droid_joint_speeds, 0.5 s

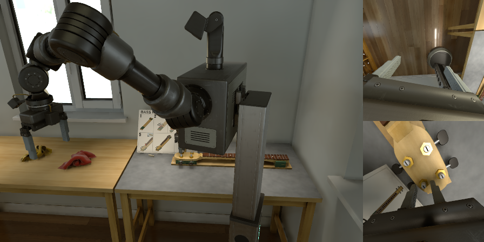R joints 49 60 -86 102 -60 -26 127, 373 -412 874, 1 0 -100, 4 100 0, 34. L joints -17 133 18 111 -69 36 132, 418 476 1332, 0 0 -100, 0 -100 0, 110. Torso joints 925. Base. Camera -229 969 1692, 37 -85 -38, -92 -39 -2

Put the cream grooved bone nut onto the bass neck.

[0.30, -0.24, 0.04, -0.33, -0.28, 0.20, -0.03, 0.72, -0.01, 0.00, 0.00, 0.00, 0.00, 0.00, 0.00, 0.00, 0.002, 0.000, 0.000, 0.000]
